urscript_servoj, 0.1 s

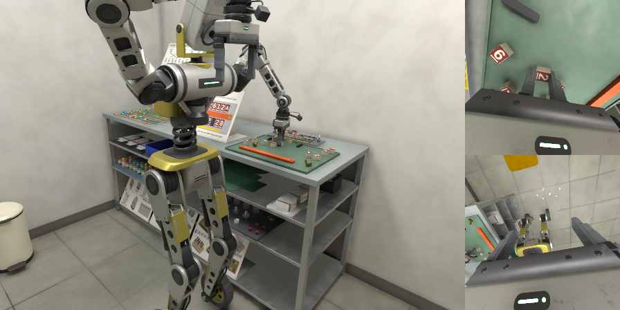R joints 148 39 -115 99 -45 98 -126, 365 -173 1267, 0 0 -100, 0 -100 0, 110. L joints 46 126 -102 117 -86 36 -3, 93 536 884, 0 0 -100, 19 -98 0, 25. Torso joints 465. Base. Camera 839 -754 1326, -60 73 -34, 76 64 2
servoj([2.5795, 0.6737, -2.0024, 1.7340, -0.7933, 1.7160, -2.1968]) # right
rq_move(0) # right
servoj([0.8070, 2.1935, -1.7849, 2.0385, -1.4956, 0.6305, -0.0515]) # left
rq_move(197) # left
set_torso([0.465])
set_base([0.000, 0.000, 0.0000])

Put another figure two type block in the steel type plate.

servoj([2.5798, 0.6748, -2.0025, 1.7347, -0.7934, 1.7161, -2.1971]) # right
servoj([0.8035, 2.2530, -1.7314, 2.0656, -1.4459, 0.6824, -0.0774]) # left
rq_move(221) # left
